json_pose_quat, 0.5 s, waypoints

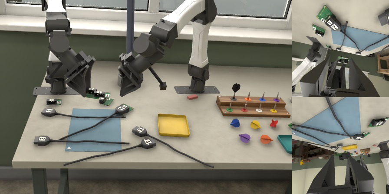R 283 -193 917, 29 67 -68, -93 36 -5, 40. L 281 -59 923, -13 -73 -68, 99 -14 -5, 58. Camera 1352 -203 1500, -86 18 -49, 16 98 8
{"right": {"position": [0.283, -0.193, 0.917], "rotation": [0.341, -0.527, 0.750, 0.207], "gripper": 0.040}, "left": {"position": [0.281, -0.059, 0.923], "rotation": [0.249, 0.684, 0.608, -0.317], "gripper": 0.058}}

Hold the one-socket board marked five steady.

{"right": {"position": [0.283, -0.189, 0.919], "rotation": [0.345, -0.527, 0.747, 0.212], "gripper": 0.030}, "left": {"position": [0.290, -0.085, 0.932], "rotation": [0.318, 0.668, 0.566, -0.364]}}
